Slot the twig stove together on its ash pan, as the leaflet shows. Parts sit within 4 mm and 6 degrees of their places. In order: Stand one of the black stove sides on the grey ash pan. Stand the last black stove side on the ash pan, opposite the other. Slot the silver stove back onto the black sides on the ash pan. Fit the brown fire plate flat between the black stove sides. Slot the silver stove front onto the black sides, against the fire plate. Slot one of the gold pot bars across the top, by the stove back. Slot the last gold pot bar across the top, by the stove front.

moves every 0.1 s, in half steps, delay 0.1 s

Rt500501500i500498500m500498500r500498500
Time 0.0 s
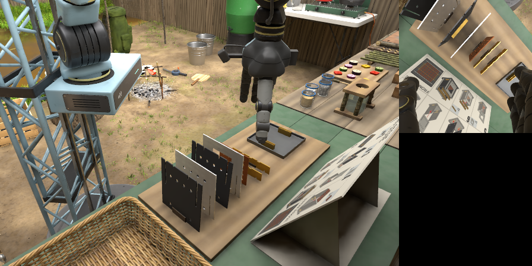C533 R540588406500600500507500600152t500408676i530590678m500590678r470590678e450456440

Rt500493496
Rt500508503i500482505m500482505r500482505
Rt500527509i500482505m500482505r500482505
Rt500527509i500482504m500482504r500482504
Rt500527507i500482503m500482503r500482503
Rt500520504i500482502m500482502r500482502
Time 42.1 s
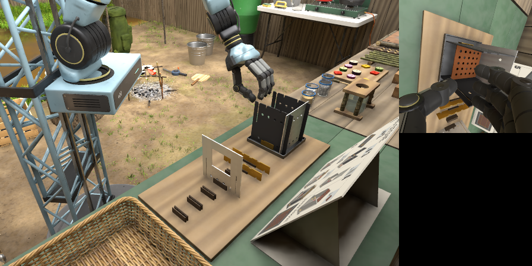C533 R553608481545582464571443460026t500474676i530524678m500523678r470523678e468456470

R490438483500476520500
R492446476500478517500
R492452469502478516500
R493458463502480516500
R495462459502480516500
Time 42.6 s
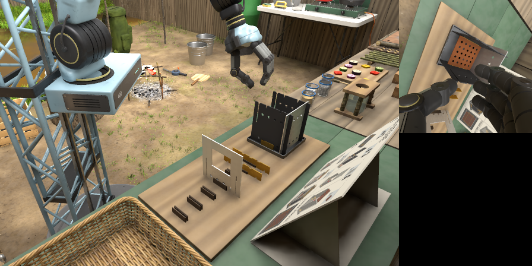C533 R551596475540588472585454474026t500474676i530524678m500524678r470524678e452450469

R496468454500478517500
R495474449503478518500
R495480445505476516500e477500468
R493486439503476515500e482502461
R491494433503474515500
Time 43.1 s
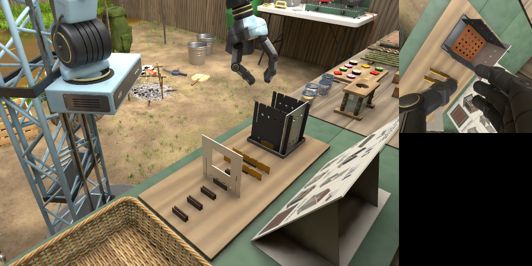C533 R549589462530593482594468493026t500474676i530524678m500524678r470524678e442448462

R490498431504472512500
R488504432505470511500
R484508430504468509500e493506463
R482514427506468508500e494506465
R477520430505466506500e495508459
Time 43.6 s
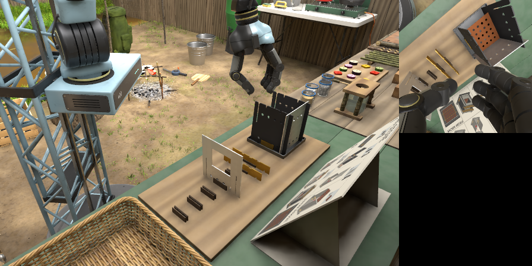C533 R546590444525597493596477517026t500474676i530524678m500524678r470524678e440450451

R474522430505466506500e492514444
R470526428504464505500e488518432
R466528429505462504500
R460530428505458504500
R449534423504456505500
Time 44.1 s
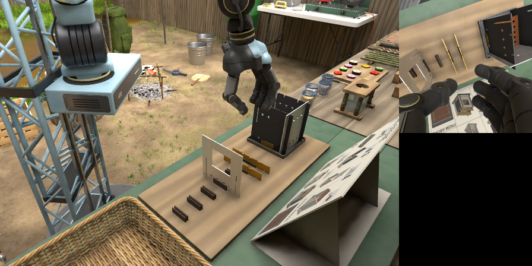C533 R538597426521598506586479547026t500474676i530524678m500524678r470524678e436455433

R441540422503456508500
R432540426501462509500
R430536434500472507500
R442524453499484506500
R460514472
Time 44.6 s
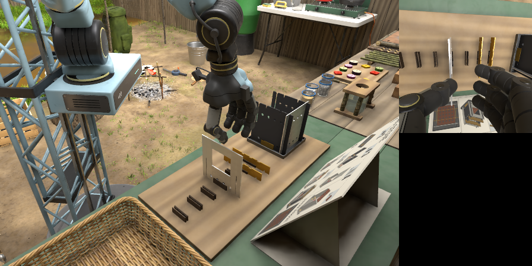C533 R521606409513598513569482570026t500474676i530524678m500523678r470524678e427461416

R483506487498498501500
R495502496
hold
hold
R501508502t500502500i500498500m500498500r500497500
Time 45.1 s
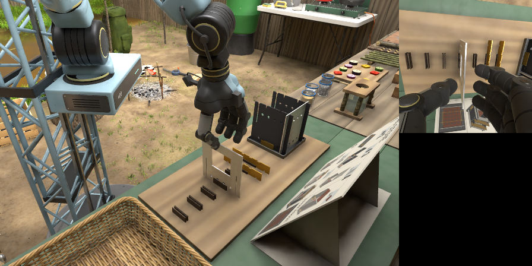C533 R519607407512599512569483570026t500474676i530524678m500523678r470524678e426461416

R501516502t500505500i500495500m500495500r500494500
R501524502500500503500
R501528502t500505500i500495500m500495500r500494500
R501528502t500505500i500495500m500495500r500494500
R501526502t500505500i500495500m500495500r500494500
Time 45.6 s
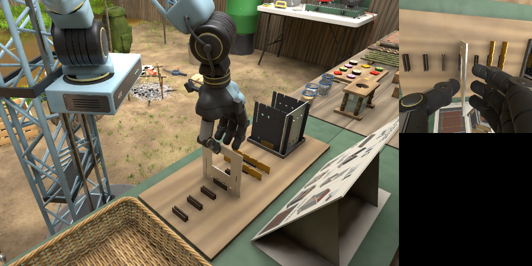C533 R519613407511599512569484570014t500480676i530517678m500517678r470516678e430464413

R501522502t500505500i500495500m500495500r500494500
R502518503t500505500i500495500m500495500r500494500
R501510502t500505500i500495500m500495500r500494500
R501504502t500505500i500495500m500495500
Rt500501500i500499500m500499500r500498499
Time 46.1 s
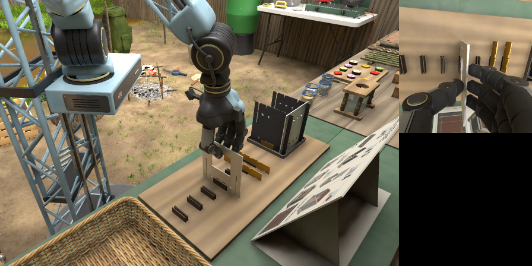C533 R520616408511599512569484571001t500486676i530511678m500511678r470509679e432465411

Rt500509496i500496498m500496498r500493497
Rt500519490i500491495m500491495r500488494
Rt500526485i500487493m500487493r500484492
Ri500488494m500488494
Ri500488495m500488495r500484493
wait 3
R499496498
hold
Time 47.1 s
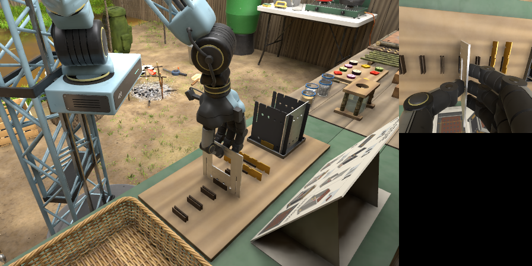C533 R520617408511599512569484571000t500488675i530508677m500508677r470508678e432465411

hold
hold
R498474501
R502450503e478482524
R514428512498508501500e479472540
R529418523500518503500e493468555
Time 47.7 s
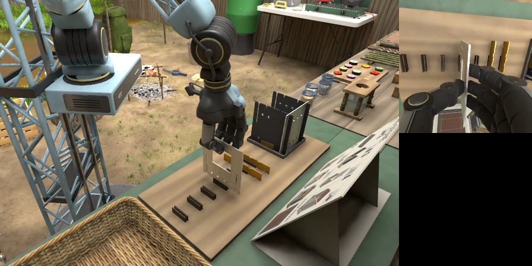C533 R520610408511599512569484570000t500488675i530509677m500508677r470507678e429462416

R554418540500534503500
R571426557500550503500
R576436564498556504500
R571444560498554504500
R564444558497554502500
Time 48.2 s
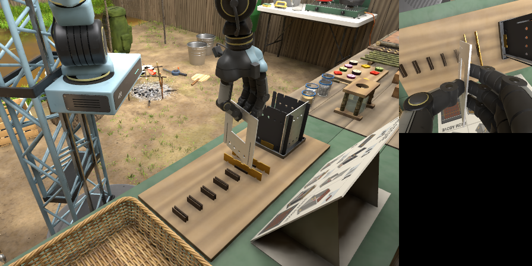C533 R535591420511599506591487540000t500488675i530509677m500508677r470507678e437454435

R562442562497556502500
R560440570497556500500
R555438579497558500500
R545440583499562498500
R538450591500562497500
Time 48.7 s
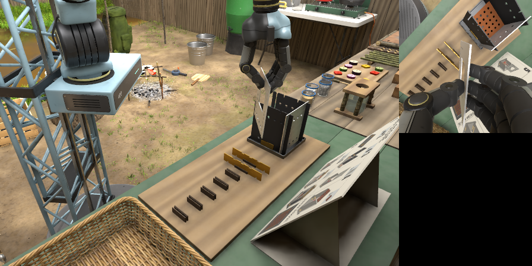C533 R550577438511599497599489490000t500488675i530509677m500508677r470507678e443451451

R533464597501560494500e513496538
R528482601502558496500
R527498599502556496500
R527512599502548499500
R527518592500538500500
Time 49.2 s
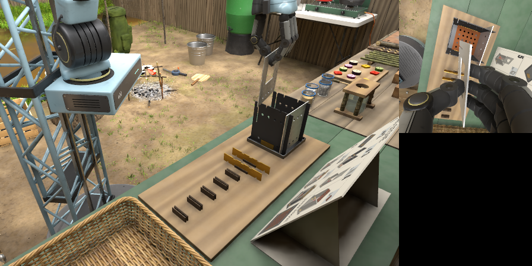C533 R558571463511599492580486442000t500488675i530509677m500508677r470507678e450451459

R523516572502524499500
R515512548
R505504521
R501500504500500500500
hold
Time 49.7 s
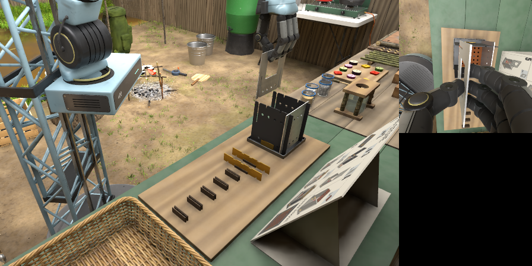C533 R563575476510599491571486431000t500488675i530509677m500508677r470507678e456453460

hold
hold
hold
hold
R500500500
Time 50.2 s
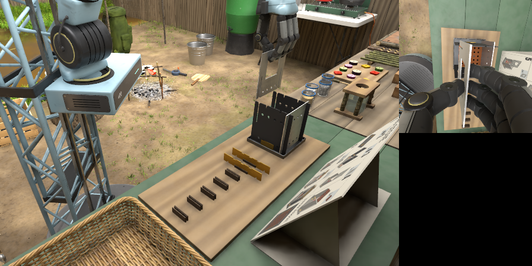C533 R562575476510599491571486431000t500488675i530509677m500508677r470507678e456453460

hold
hold
hold
R499502498499498498500t500524487i500487494r500484492
R499510498498496497500
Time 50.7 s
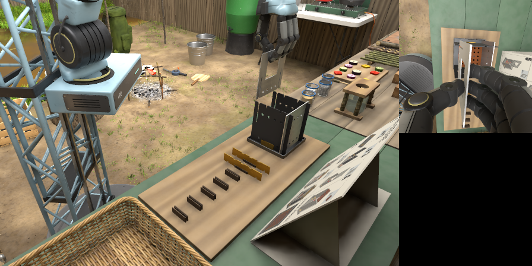C533 R563575476510599491571486431000t500488675i530509677m500508677r470507678e456453460

R499516498
R499518498499500498500
R500524500
R498530501
R498544501
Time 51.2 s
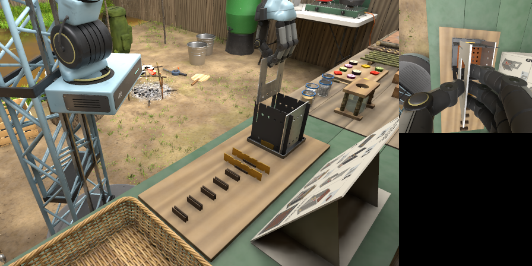C533 R562581476512599489572484432000t500488675i530509677m500508677r470507678e458453460

R500554500e530514483
R500560500
R499558498
R498546501
R500534500
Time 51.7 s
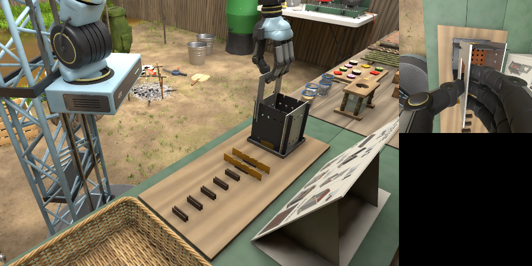C533 R562595476511599489572485432000t500488675i530509677m500508677r470507678e467457457

R500536500
R497546500
R498556501
R500560500
R500552500e534520493
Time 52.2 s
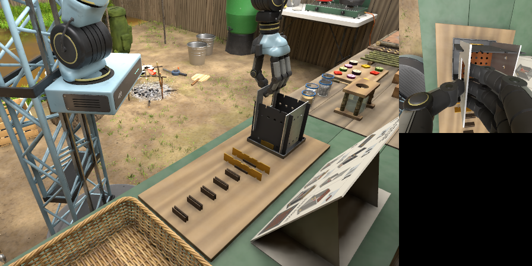C533 R562607476511599490572485432000t500488675i530509677m500508677r470507678e475462456

R498540501e525516494
R497524500
R498516501
R500506500
hold
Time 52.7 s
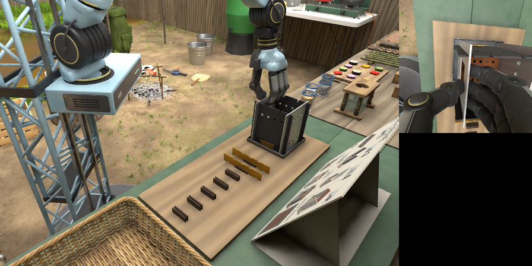C533 R562616476512599490572484432000t500488675i530509677m500508677r470507678e479464456

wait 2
R500500500t500513494i500493497m500494497r500492496
Rt500499500i500499500m500499500r500499500
Ri500501500m500501500r500501500
R500500500
Rt500500499i500501500m500501500r500501500
Rt500499500i500501500m500501500
R500496500t500495500i500505500m500505500r500505500
R500490500t500491500i500508500m500509500r500511499
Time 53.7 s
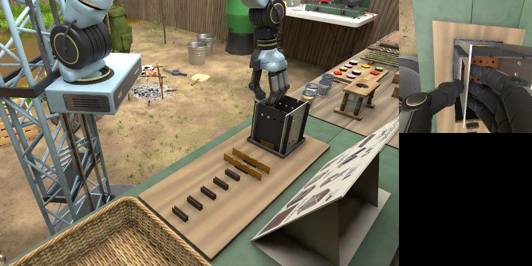C533 R562615476512599490572484432003t500485675i530512678m500511678r470510678e479464456

R500470500
R499450498500498500500t500496500r500506500
R490436490500490500500t500499501
R481434477500480500500i500501500
R469454461500464503500
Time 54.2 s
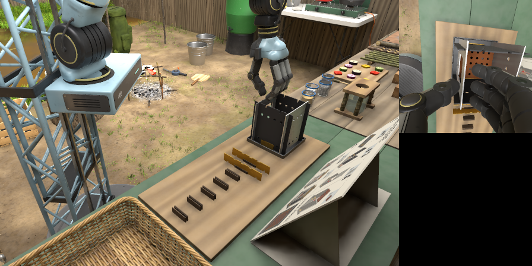C533 R561603474513599490576484438018t500478676i530519678m500519678r470520678e469459455

R461476446499452506500e449486460
R462498431497444507500e459496446
R464510423497438507500
R471524419500434507500
R483536418500432507500
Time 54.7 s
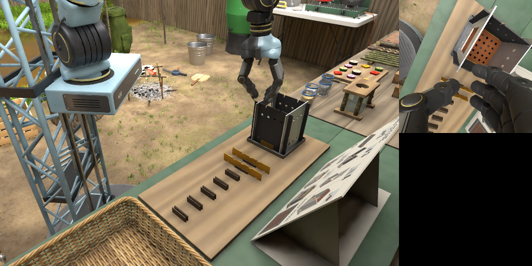C533 R552601459512599494597487477017t500478676i530519678m500519678r470520678e459457446

R491548420501432504500
R495560427501432502500e508550395
R493570439503430500500
R493580449503430500500
R487586462503434500500
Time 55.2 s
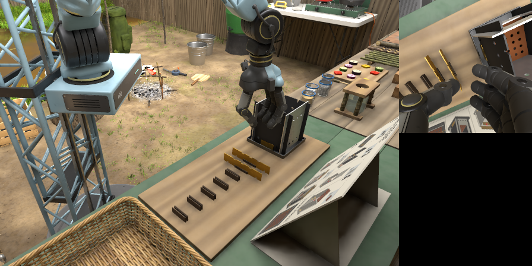C533 R550618439510599504589490544017t500478676i530519678m500519678r470520678e461471416

R483588470502440499500
R481576477500454500500
R483558483500474500500e512540462
R490534493500490500500e508522480
Re503508493
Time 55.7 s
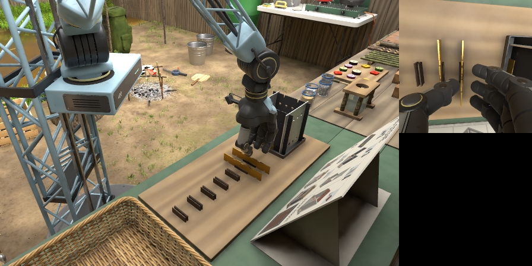C533 R546636434508599508569489571017t500478676i530519678m500519678r470520678e464484401

hold
hold
R498502501
R498512501t500504500i500497500m500497500r500496500
R498520501t500505500i500495500m500496500r500495500
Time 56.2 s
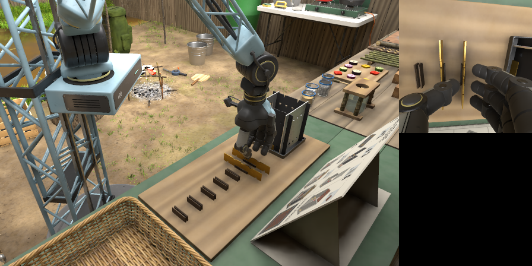C533 R545637434508599508570489571016t500479676i530519678m500519678r470519678e465485401

R500526500t500505500r500495500
R499528498t500505500i500495500m500496500r500495500
R500524500t500505500i500495500m500496500r500495500
R501518502t500505500i500495500m500496500r500495500
R501510502t500505500i500495500m500496500r500495500
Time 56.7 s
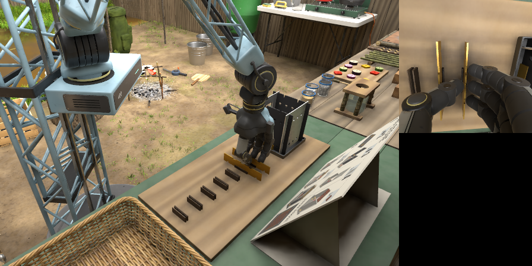C533 R545643434508599508570489571003t500486676i530511678m500513678r470511678e469488401

R500506500t500502500i500495500m500496500r500495500
Rt500499500i500500499m500496500r500500499
Rt500505498i500497499m500499500r500497499
Rt500517492i500492496m500494497r500492496
Rt500526487i500487495m500489495r500486495
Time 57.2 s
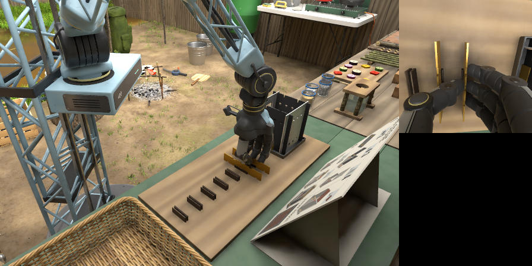C533 R546644434508599508570489571000t500487676i530509678m500510678r470510678e470488401

R500496500t500528484i500485493m500487493r500485493
R500474500t500526485m500487494r500485493
R500448500500504500500e469474505
R503418500500522500500r500485493e456450524
R508400501500544500500e454434548
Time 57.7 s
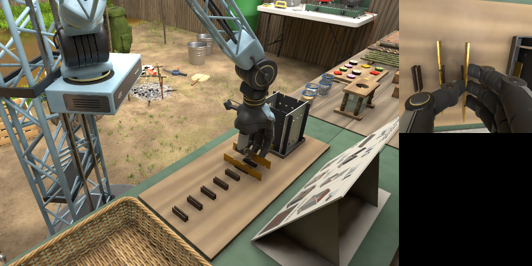C533 R545637434508599508571489569000t500489675i530509678m500509677r470509678e466485402

R514396502497558500500e459428566
R520402503497562500500e472434574
R527410507498564501500
R535414511500566500500
R540420521499566498500
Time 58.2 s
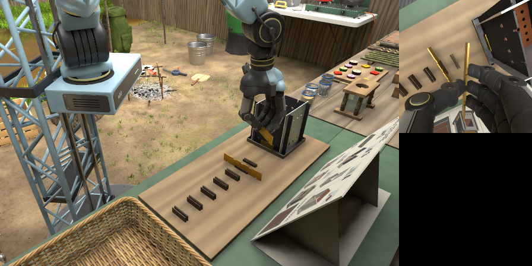C533 R551610435511599500598489518000t500489675i530509678m500509677r470509678e457466422

R544428530499566498500
R550446548499564498500e521480566
R552466561500564497500e534492557
R550488565500562497500
R547504562500558497500
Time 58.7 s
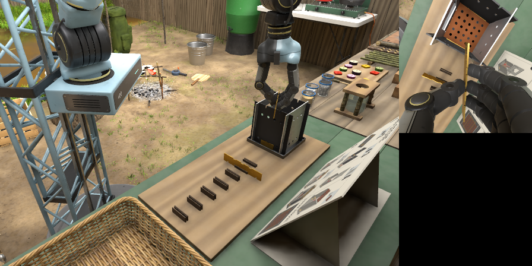C533 R564597448511599494591488461000t500489675i530509678m500509677r470509678e464461439

R552520561500554497500
R555526559500550497500
R551524550500536497500
R537518535499518498500
R520510518
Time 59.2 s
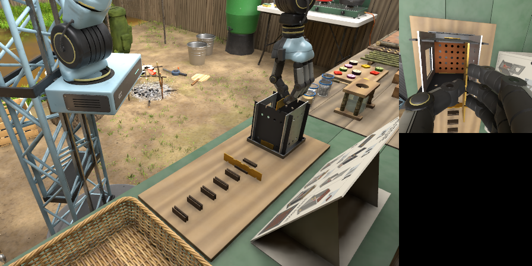C533 R576603461509599490571487431000t500489675i530509678m500509677r470509678e479466448

hold
R501500502502500499500
R499498498
hold
hold
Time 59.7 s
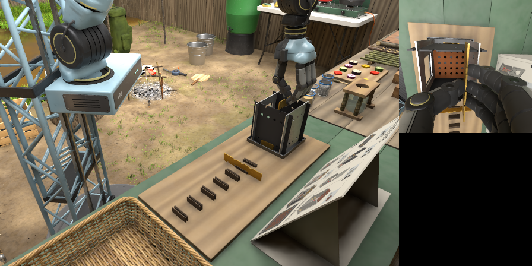C533 R577603462509599491570487430000t500489675i530509678m500509677r470509678e480467448

R498502501
R498508501
R500512503503500500500
R500516500
R499518498500500500500
R500520500e511510492
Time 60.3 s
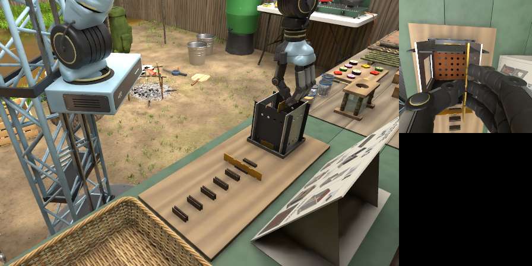C533 R577606462509599492570488430000t500489675i530509678m500509677r470509678e481468448

R501516502e509508491
R500512497
R500506500
hold
hold
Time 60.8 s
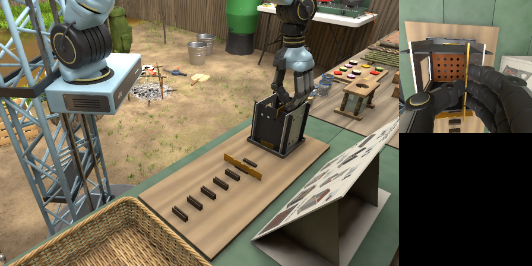C533 R577610462509599491571487430000t500489675i530509678m500509677r470509678e483469446

hold
Rt500523487i500486494m500488494r500486494
R500498500t500511496i500494498m500495498r500494498
Rt500499500i500500501m500500501r500500501
Ri500501500m500501500r500501500
hold
Rt500500499i500501499m500501499r500501499
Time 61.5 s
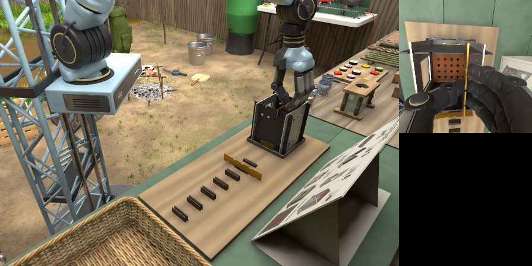C533 R577609462509599491571487430000t500487676i530510678m500511678r470510679e483469447

R498496501t500499499i500502499m500502499r500502499
R498490501t500495499i500506499m500506499r500507499
R498472501t500490500i500508500m500508501r500509500
R496456498500498500500t500492500r500507500
R480450490500488500500t500496501
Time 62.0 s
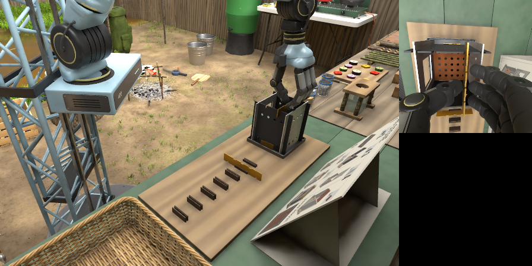C533 R577604462510599491571487431015t500479675i530518678m500518678r470519678e480467447

R459458478500478500500r500501500
R443476465501462502500
R431492459501448502500
R430508454501440502500e440486455
R430518452501438502500e446494450
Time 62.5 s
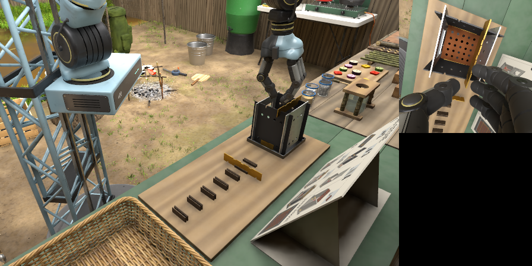C533 R563599454512599495591487461017t500479676i530519678m500519678r470519678e464460441

R438536451500436503500e461506442
R445552451500434503500e475518432
R455566451500432500500e487530418
R464574450500432500500e497542411
R466578453500432500500
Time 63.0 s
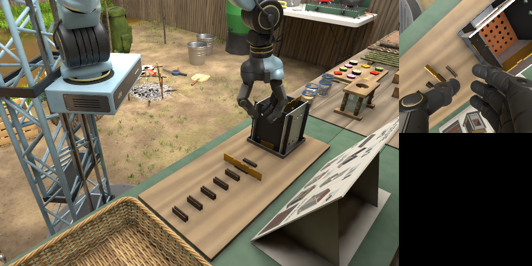C533 R549613441512599502597488519017t500479676i530519678m500519678r470519678e458466423

R469578453500432500500
R466576453500434500500
R464574450500438500500
R464564454500452500500
R470548465500474500500e490536453
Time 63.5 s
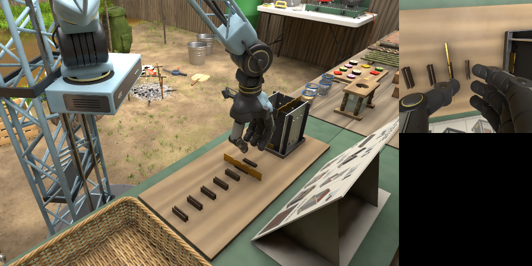C533 R540632429509599509573487568017t500479676i530519678m500519678r470519678e457481400

R480528480498490501500e495518476
hold
hold
R500498500
hold
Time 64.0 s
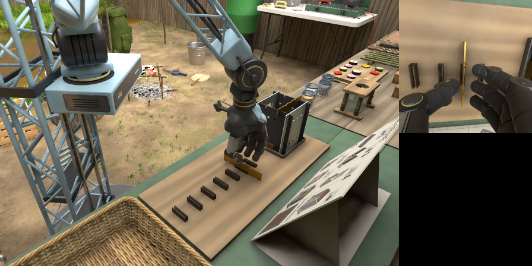C533 R538636426508599509569488571017t500479676i530519678m500519678r470519678e456483397

R500506500t500504500i500497500m500496500r500498500
R500516500t500506500i500495500m500495500r500496500
R500526500m500495500
R500530500t500506500i500495500m500494500r500496500
R500528500t500505500i500495500m500495500r500496500
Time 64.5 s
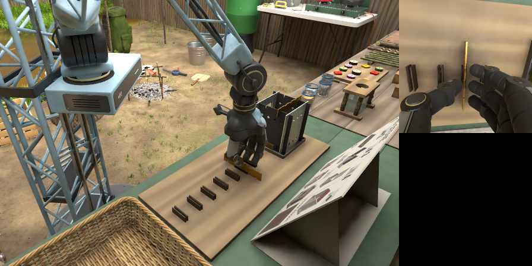C533 R538640426508599509569488571007t500484676i530515678m500514678r470516678e458485397

R501522502t500505500i500495500m500494500r500496500
R503514500t500505500i500495500m500495500r500496500
R501506502t500500499i500495500m500499499r500496500
R500502500t500500499i500500499m500500499r500496500
Ri500501499r500495500
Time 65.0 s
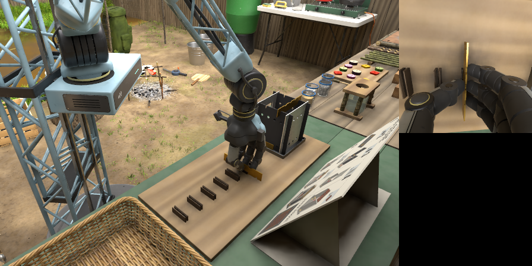C533 R538644426508599509570488571000t500486676i530509678m500510678r470510678e461487397

Rt500512496i500495498m500493498r500497499
Rt500522490i500488496m500488496r500492496
Rt500529484i500484493m500484493r500487493
R500488500t500527485i500484493m500484493
R501464502
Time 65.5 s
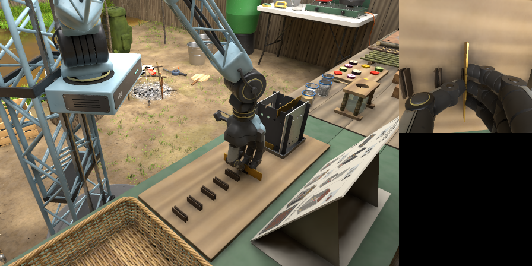C533 R538643426508599509570488571000t500489675i530508678m500509678r470509678e461487397

R507434510497512500500
R518410522497532500500e473442552
R529400533500548500500e480434568
R533404535500560500500e488434583
R534410540498564501500e496436594
